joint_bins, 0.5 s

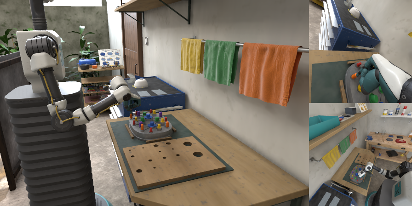R joints 6 14 110 -136 82 140, 410 -92 89, 7 7 -99, 65 76 10, 0, tips 21 43 81, 18 43 123, 6 44 75, -10 40 66, -22 39 60. Torso joints 448. Base. Camera 234 -1315 535, 24 92 -31, 97 -25 -2

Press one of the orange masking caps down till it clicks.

135 130 138 129 141 139 0 128 128 128 128 130 129 128 128 128 128 128 128 128 128 128 128 128 128 128
